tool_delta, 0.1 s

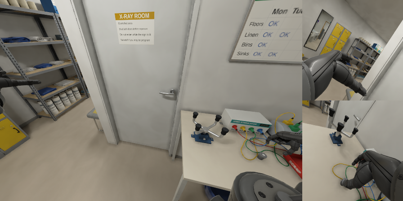R 605 456 285, -9 99 -4, -38 1 92, 32, tips 12 8 104, 13 70 105, 6 36 63, -8 34 55, -18 33 50. L -402 110 294, 2 18 98, 97 23 -6, 81, tips 13 10 103, 18 -89 104, 3 -89 105, -11 -90 102, -24 -88 86. Base. Head -28 33. Camera 604, 0 55 84, 100 0 0

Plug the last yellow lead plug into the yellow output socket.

R529492469500501500499i500500500m500500500r500500500l500501500 L500500500500500500500 B500500500 E501501
